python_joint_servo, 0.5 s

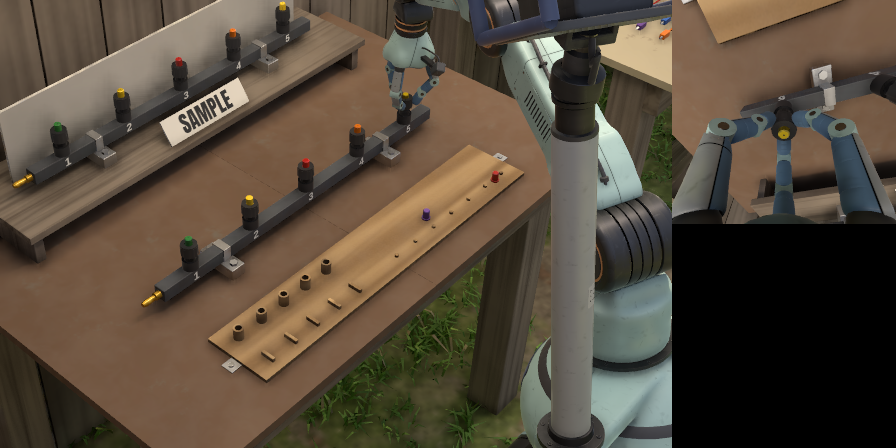R joints 26 47 58 5 66 -72, 567 -280 899, 0 1 -100, 71 70 1, 23, tips 0 -19 145, 17 9 146, -17 10 146. Torso joints 236. Base. Camera -495 1148 2109, 49 -57 -65, -75 -66 2
arm.servo_j([0.452, 0.826, 1.016, 0.087, 1.151, -1.259])
arm.gripper.move(0.023)
arm.move_thumb(0.000, -0.019, 0.145)
arm.move_index(0.017, 0.009, 0.146)
arm.move_middle(-0.017, 0.010, 0.146)
torso.move(0.236)
base.move(0.000, 0.000, 0.000)

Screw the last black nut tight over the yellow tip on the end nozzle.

arm.servo_j([0.451, 0.822, 1.027, 0.090, 1.140, -0.209])
arm.gripper.move(0.008)
arm.move_thumb(0.000, 0.000, 0.135)
arm.move_index(-0.008, -0.004, 0.130)
arm.move_middle(0.008, -0.005, 0.130)
